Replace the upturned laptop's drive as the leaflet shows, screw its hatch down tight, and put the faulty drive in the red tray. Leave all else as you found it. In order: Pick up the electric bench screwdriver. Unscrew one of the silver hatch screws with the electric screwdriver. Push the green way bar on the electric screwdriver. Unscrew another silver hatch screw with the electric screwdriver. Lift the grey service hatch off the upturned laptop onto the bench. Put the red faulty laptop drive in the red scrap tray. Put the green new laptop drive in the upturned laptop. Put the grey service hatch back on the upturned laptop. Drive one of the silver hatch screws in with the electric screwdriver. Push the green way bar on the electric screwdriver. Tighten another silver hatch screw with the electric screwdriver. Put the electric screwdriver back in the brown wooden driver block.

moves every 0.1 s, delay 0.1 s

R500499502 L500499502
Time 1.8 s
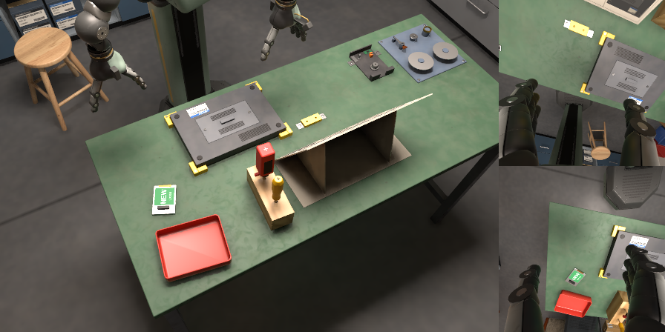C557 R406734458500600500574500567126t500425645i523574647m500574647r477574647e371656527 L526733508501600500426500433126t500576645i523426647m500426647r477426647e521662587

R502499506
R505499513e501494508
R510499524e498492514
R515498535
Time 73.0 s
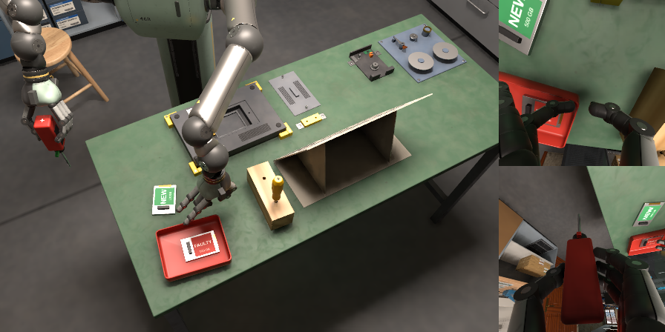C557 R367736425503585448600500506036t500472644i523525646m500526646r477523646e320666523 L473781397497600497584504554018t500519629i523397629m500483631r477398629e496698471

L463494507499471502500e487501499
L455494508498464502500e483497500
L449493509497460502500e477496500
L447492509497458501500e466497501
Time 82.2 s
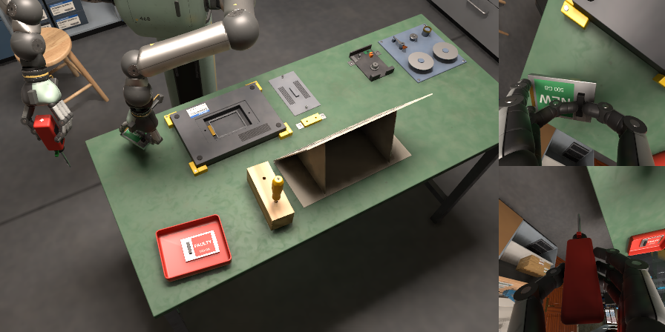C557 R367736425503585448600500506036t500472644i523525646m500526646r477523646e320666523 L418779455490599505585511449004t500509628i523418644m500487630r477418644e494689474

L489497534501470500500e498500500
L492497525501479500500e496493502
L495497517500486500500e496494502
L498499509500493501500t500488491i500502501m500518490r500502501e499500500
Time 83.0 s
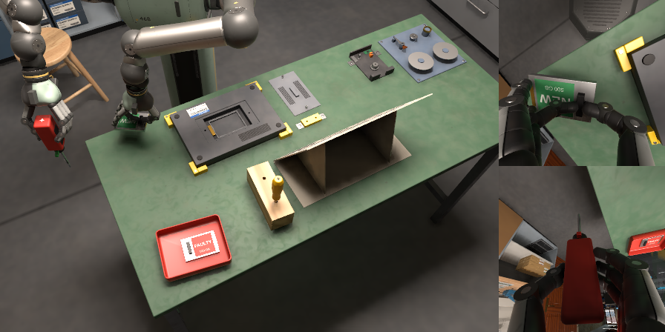C557 R367736425503585448600500506036t500472644i523525646m500526646r477523646e320666523 L413778468488599501599512490004t500510628i523419644m500487630r477420644e493688474

hold
B500501503
Ri500487496r500491498 B499502513
B499505527
B498508540
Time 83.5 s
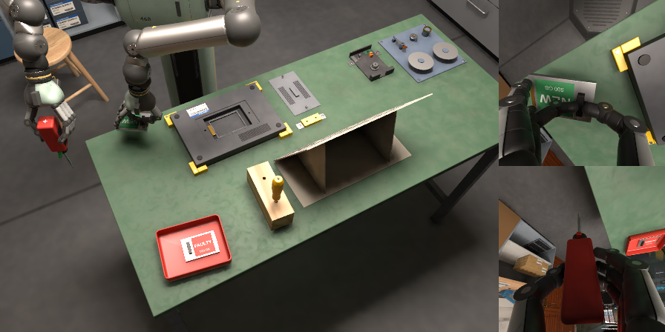C557 R373736422506585448599500510036t500472644i523525646m500526646r477523647e323666519 L418778468488599500599512493004t500510628i523419644m500487630r477420644e499688477

B497510552
B496512563
L502498502 B496513568
B496514572
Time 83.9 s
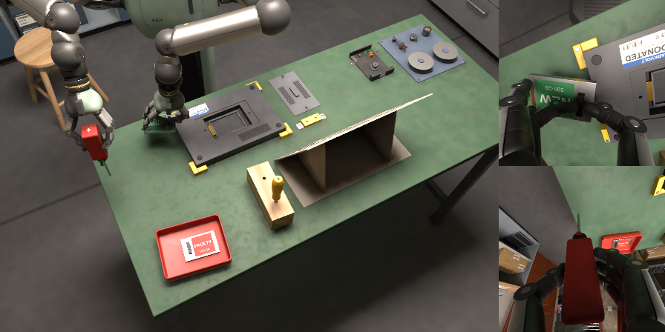C557 R403736416513585450597500525036t500472644i523525646m500526646r477523647e336666506 L440778468488599499599512509004t500510628i523419644m500487630r477420644e515688487

B496513573
B496513573
B496513567
B497512559
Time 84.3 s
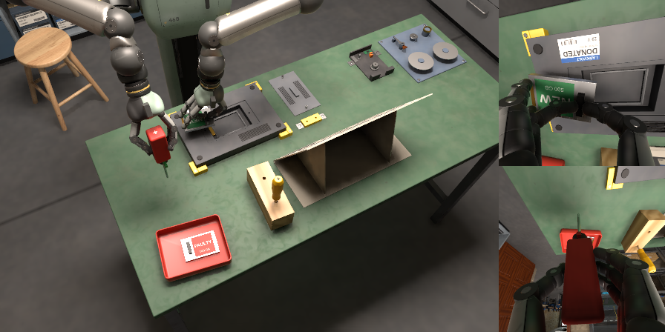C557 R449736416525585454588500548036t500472644i523525646m500526646r477523647e365666485 L473778475488599496594513532004t500510628i523419644m500487630r477420644e543688514

B497509550
B498506537
Lt500488489 B499504523
B500502510
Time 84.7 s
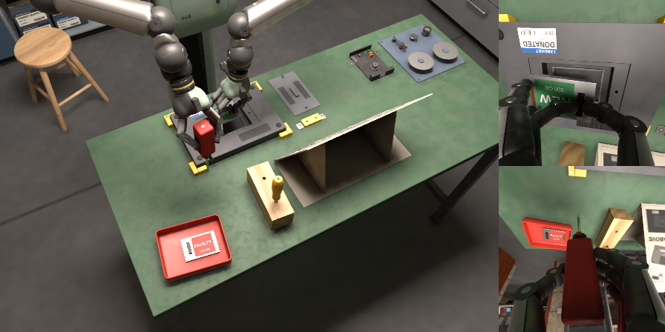C557 R471736420530585457582500557036t500472644i523525646m500526646r477523647e379666479 L488778481489599494590513542004t500510628i523419644m500487630r477420644e552688527

hold
hold
hold
hold
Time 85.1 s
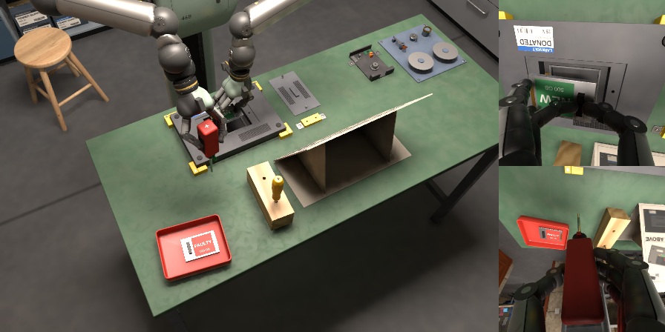C557 R472736419530585458581500558036t500472644i523525646m500526646r477523647e381666478 L489778481489599494589512543004t500509628i523419644m500487630r477420644e554688529

L501499502500500500500
hold
hold
L501494502
L502491503500499500500
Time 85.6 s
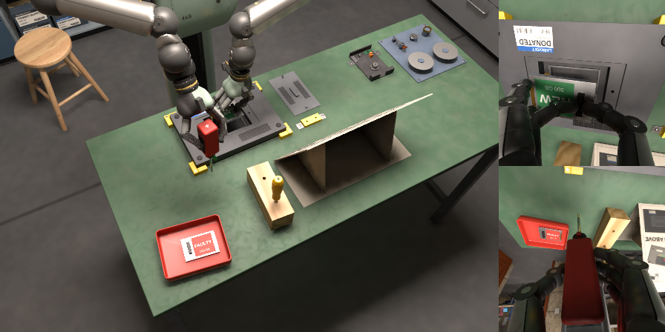C557 R472736420530585458581500558036t500472644i523525646m500526646r477523647e381666478 L489778481489599494589512543004t500509628i523419644m500487630r477420644e554688529

L501502503
L500517502
L500521501
L501515501
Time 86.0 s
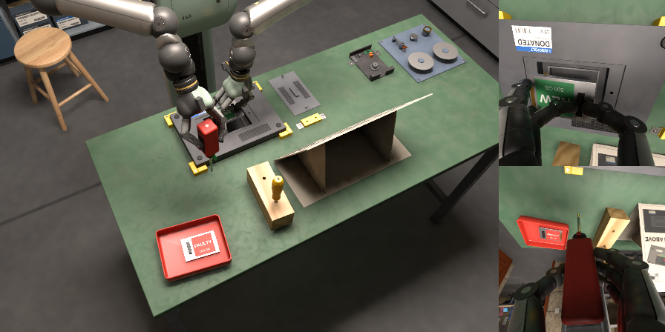C557 R472736420530585458581500558036t500472644i523525646m500526646r477523647e381666478 L489781482489599495589512544004t500509628i523420644m500487630r477420644e554691528

L500507502
L500501502
Li500501500m500517491
hold
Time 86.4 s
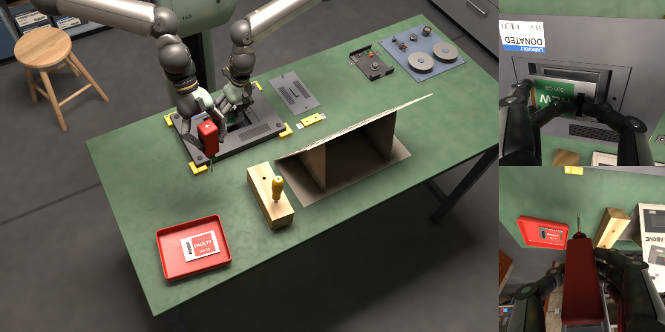C557 R472736420530585458581500558036t500472644i523525646m500526646r477523647e381666478 L489784482489599495589512544004t500509628i523420644m500487630r477420644e554692527

hold
Lt500488490i500502501
L500499501
L500499500
hold
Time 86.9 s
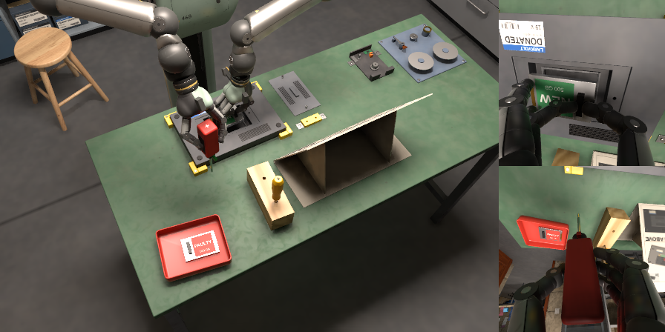C557 R472736420530585458581500558036t500472644i523525646m500526646r477523647e381666478 L489784481489599495589512544004t500509628i523421645m500487630r477420645e554692527

hold
hold
Li500488493r500490494
Li500487493r500487492
Li500487492r500487492
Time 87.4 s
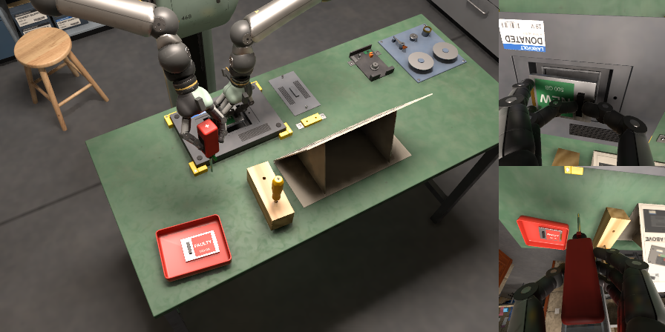C557 R472736420530585458581500558036t500472644i523525646m500526646r477523647e381666478 L489784481489599495589512544004t500509628i523420644m500487630r477419644e554692527

Li500488491r500488491
Li500488491m500518490r500488491
Li500490492r500490492
hold
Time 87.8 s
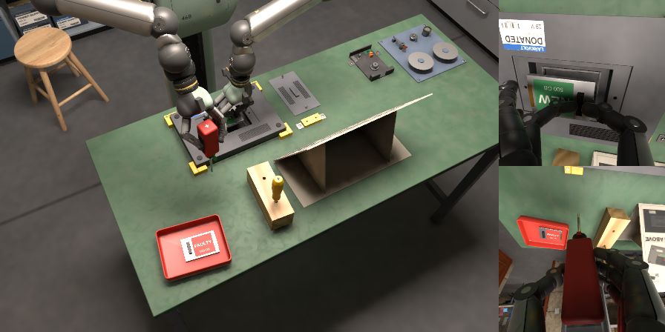C557 R472736420530585458581500558036t500472644i523525646m500526646r477523647e381666478 L489784481489599495589512544004t500509627i523403634m500487631r477402633e554692527

Li500497497
hold
Lr500498498
hold
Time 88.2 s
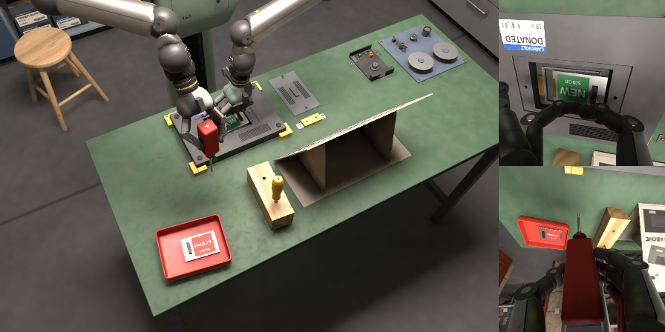C557 R472736420530585458581500558036t500472644i523525646m500526646r477523647e381666478 L489784481489599494589512544000t500504623i523397628m500491630r477397629e554692527

hold
L499499500500500502500r500498498
L498498499500500505500
L497497497499501508500
L496497496499502510500
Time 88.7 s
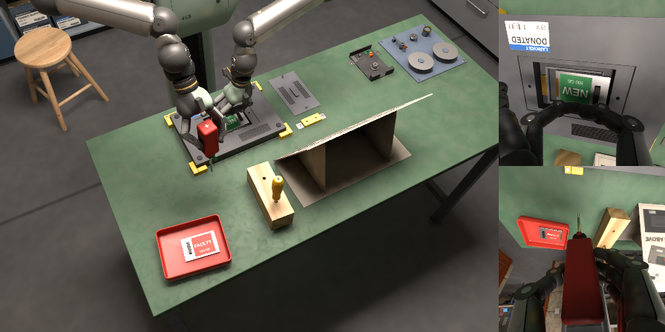C557 R472736420530585458581500558036t500472644i523525646m500526646r477523647e381666478 L488784480484599495588516544000t500504623i523397628m500491630r477396628e556693528

L497500497499501508500
L498503499500501506500
L498505500
L499506501
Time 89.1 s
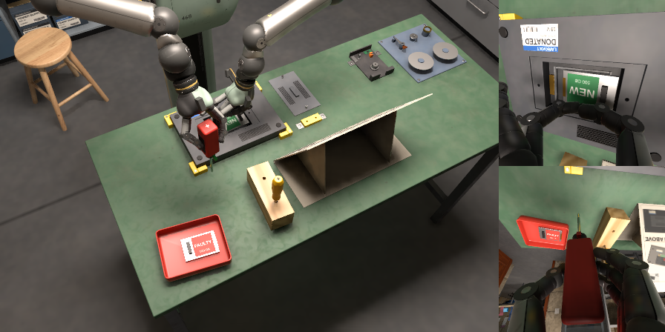C557 R473736420530585458581500558036t500472644i523525646m500526646r477523647e381666478 L487784479474596495587526542000t500504623i523397628m500491630r477396628e560697530

L500506502
Rr500490497 L500505502
L500503501499500501500
L500502501498500503500
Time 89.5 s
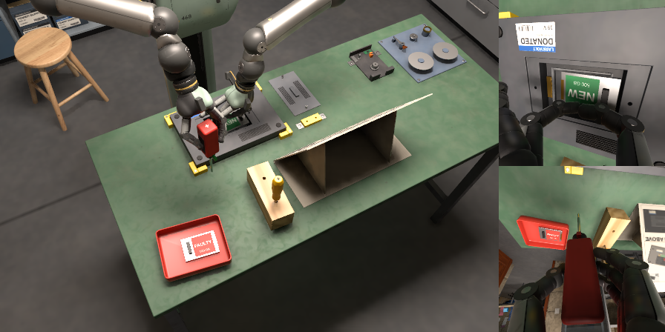C557 R472736420530585458581500558036t500472644i523525646m500526646r477523647e381666478 L486787479473596494587527542000t500504623i523397628m500491630r477396628e561700530

L500502502
hold
L500500501
Le499497500
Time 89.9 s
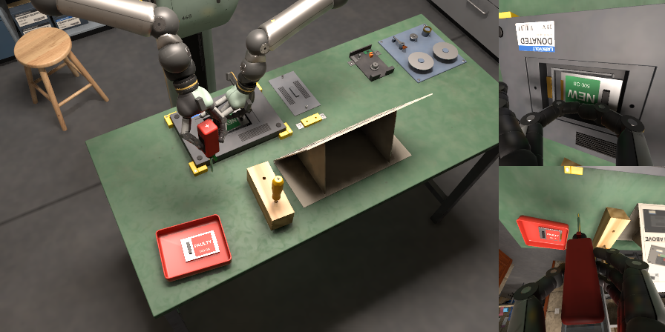C557 R473736420530585458581500558036t500472644i523525646m500526646r477523647e381666478 L486788479471595493586529541000t500504623i523397628m500491630r477396628e562701531

hold
hold
hold
L498498500
L495498499500499500500
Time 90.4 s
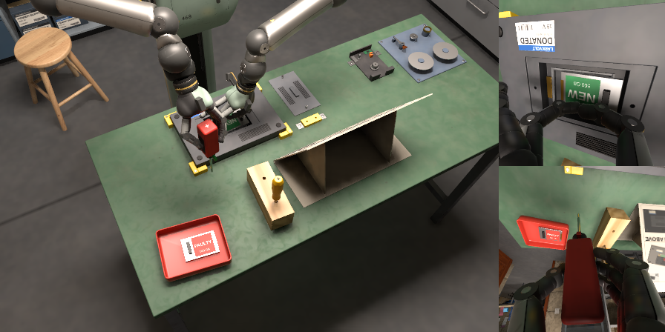C557 R472736420530585458581500558036t500472644i523525646m500526646r477523647e381666478 L486788479471595493586529541000t500504623i523397628m500491630r477396628e562700531

L494498499
L494499499
L494500499
L496501499
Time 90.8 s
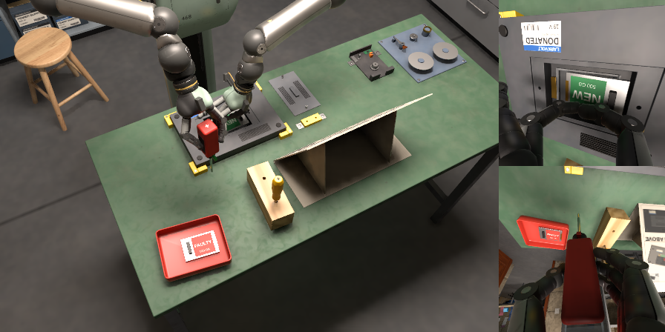C557 R472736420530585458581500558036t500472644i523525646m500526646r477523647e381666478 L484788478471595493586529542000t500504623i523397628m500491630r477396628e560700529

L498503500
L499504501
L500502502
hold
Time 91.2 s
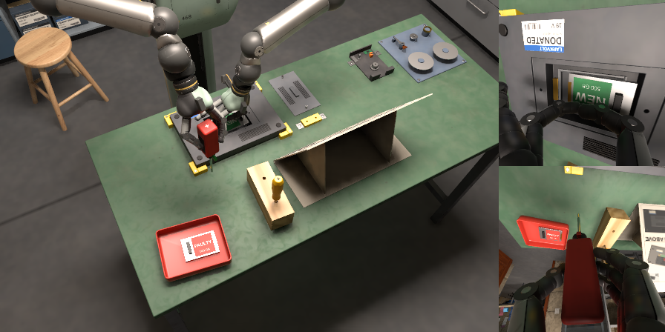C557 R472736420530585458581500558036t500472644i523525646m500526646r477523647e381666478 L483789477471595493586529542000t500504623i523397628m500491630r477396628e559701528

hold
hold
L498498500500499500500
L495498499
L494498498
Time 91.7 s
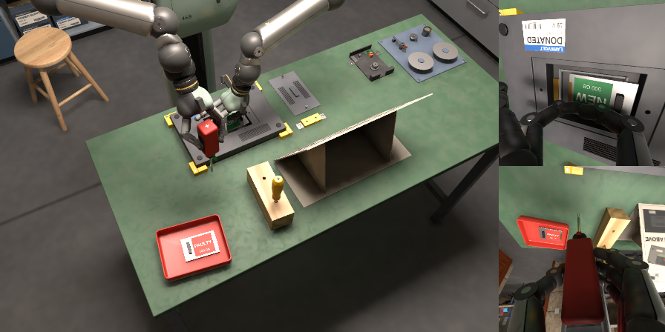C557 R473736420530585458581500558036t500472644i523525646m500526646r477523647e381666478 L482789477471595493586529543000t500504623i523397628m500491630r477396628e559701528

L494499498
L495500499
L496502499
L498503500499499500500
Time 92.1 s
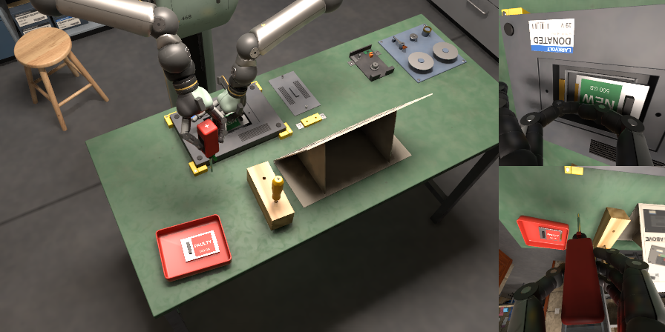C557 R472736420530585458581500558036t500472644i523525646m500526646r477523647e381666478 L480789476471596493585529543000t500504623i523397628m500491630r477396628e557701526

L499503501
L500502502500500500500
hold
hold
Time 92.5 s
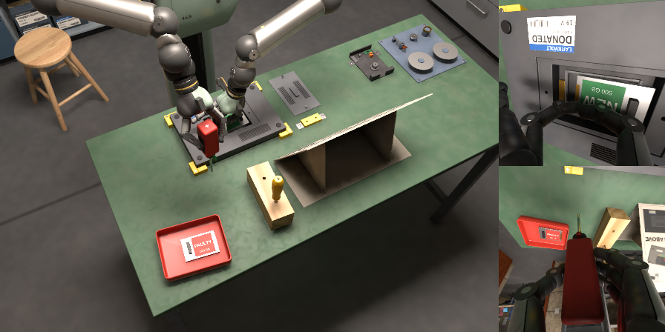C557 R472736420530585458581500558036t500472644i523525646m500526646r477523647e381666478 L479791475471596493585529543000t500504623i523397628m500491630r477396628e556702526

hold
L498498500
L496497499
L494498498
L493499498500499500500
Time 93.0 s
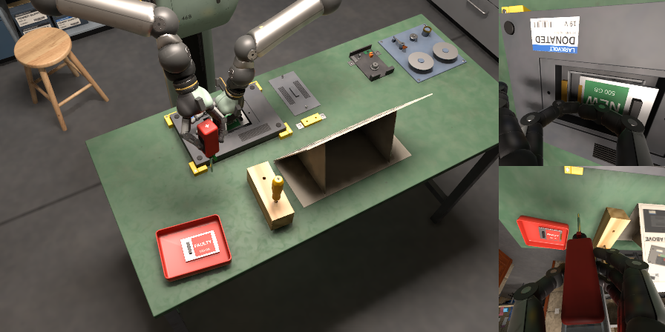C557 R472736420530585458581500558036t500472644i523525646m500526646r477523647e381666478 L478790475471596493585529543000t500504623i523397628m500491630r477396628e555702525

L494500499
L496502499
L498503500
L500504501
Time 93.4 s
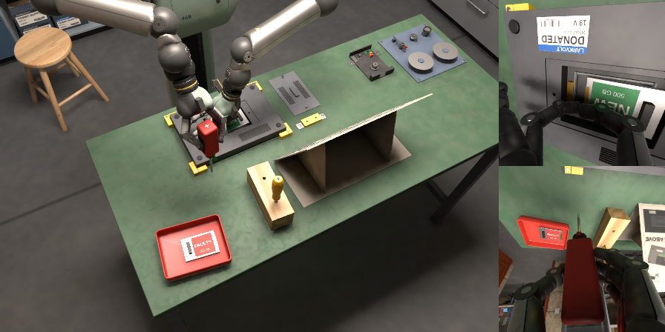C557 R472736420530585458581500558036t500472644i523525646m500526646r477523647e381666478 L475791474471596493585529544000t500504623i523397628m500491630r477396628e553703523

hold
hold
hold
L500491502t500510506i500501501m500496501r500501501
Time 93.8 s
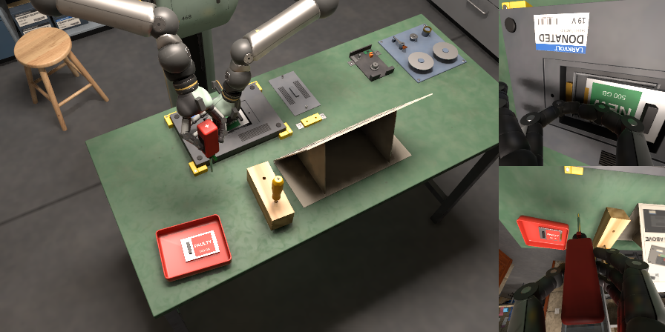C557 R472736420530585458581500558036t500472644i523525646m500526646r477523647e381666478 L475792474471596493585529544000t500504623i523397628m500491630r477396628e553703523

L500482502499501500500t500514506m500493501
L502473502499508500500t500514506m500492501e498481504
L504471503500518499500t500509503
L506481503500530499500
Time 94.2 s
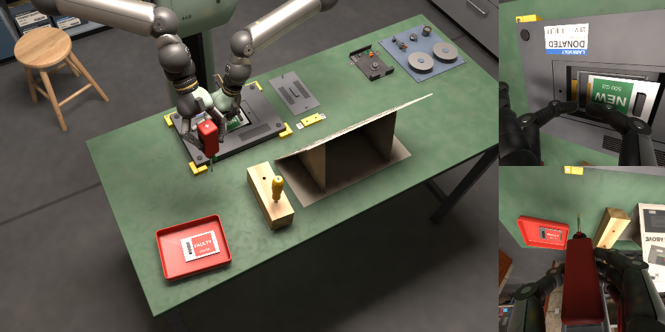C557 R472736420530585458581500558036t500472644i523525646m500526646r477523647e381666478 L476784474471596494589529536013t500516629i523398629m500485631r477397629e553699524

L507495504500539499500t500502500
L508501504499544499500
L508501504499543499500e475482493
L508501505499543499500e471480493
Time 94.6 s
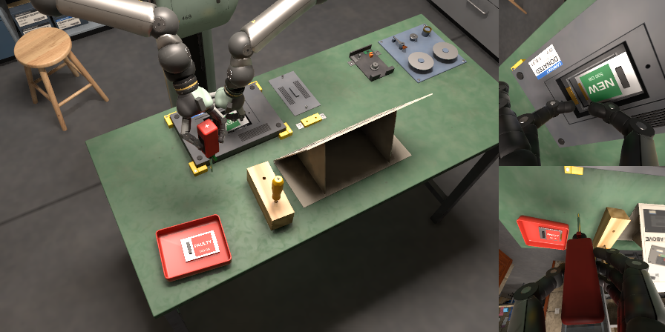C557 R472736419530585458581500558036t500472644i523525646m500526646r477523647e381666478 L479781475474596510594527481017t500518629i523398629m500483631r477397629e547692523

L508501506498544499500e468480494
L508502506498545499500
L507501506498543499500
L507501506498544500500
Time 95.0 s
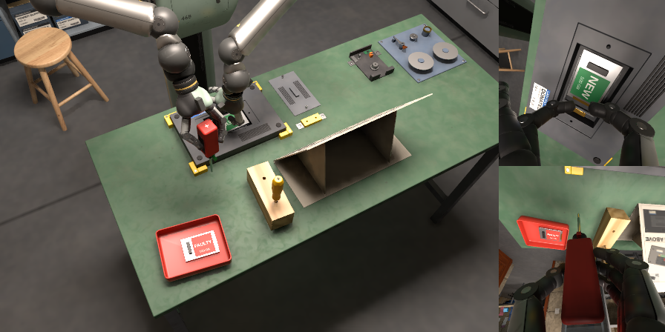C557 R472736420530585458581500558036t500472644i523525646m500526646r477523647e381666478 L483782477487597522563525427017t500518629i523398629m500483631r477397629e535683521

L508502506498544500500
L508502506498544500500
L508501507498543500500
L508501507498543501500e483490503
